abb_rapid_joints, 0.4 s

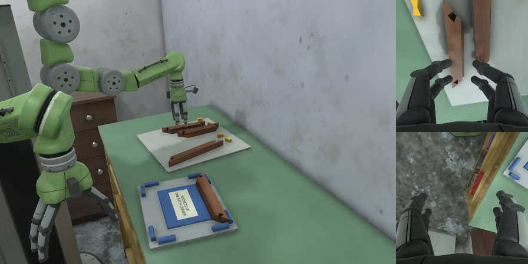R joints -13 33 46 29 127 138 51, 631 -65 205, 0 0 -100, 0 100 0, 126, tips 18 -74 147, 18 74 147, -18 74 147, -18 -74 147. L joints 87 -9 69 37 42 -121 105, 105 644 71, 1 0 -100, 87 -50 1, 38, tips 18 27 147, 18 -27 147, -18 -27 147, -18 27 147. Torso joints 778. Base. Camera 1204 -241 653, -68 61 -42, 69 73 -5
T_ROB_R: MoveAbsJ [-13.4,33.2,45.8,29.0,127.3,138.3,50.6], vmax, fine, tool0;
T_ROB_R: g_MoveTo 126.1;
T_ROB_R: Set_thumb [18.4,-73.8,146.7];
T_ROB_R: Set_index [18.4,73.6,146.7];
T_ROB_R: Set_middle [-18.4,73.6,146.7];
T_ROB_R: Set_ring [-18.4,-73.6,146.7];
T_ROB_L: MoveAbsJ [87.2,-8.8,69.3,37.5,42.3,-121.5,104.7], vmax, fine, tool0;
T_ROB_L: g_MoveTo 37.8;
T_ROB_L: Set_thumb [18.4,27.0,147.0];
T_ROB_L: Set_index [18.4,-26.8,146.8];
T_ROB_L: Set_middle [-18.4,-27.0,146.7];
T_ROB_L: Set_ring [-18.4,26.9,146.7];
Set_torso [778.3];
Set_base [0.0,0.0,0.0];

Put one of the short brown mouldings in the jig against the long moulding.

T_ROB_L: MoveAbsJ [88.6,-6.6,66.7,36.5,40.2,-119.1,104.1], vmax, fine, tool0;
T_ROB_L: g_MoveTo 38.1;
T_ROB_L: Set_thumb [18.4,27.0,147.1];
T_ROB_L: Set_index [18.4,-27.1,147.1];
T_ROB_L: Set_middle [-18.4,-27.3,147.0];
T_ROB_L: Set_ring [-18.4,26.5,146.8];
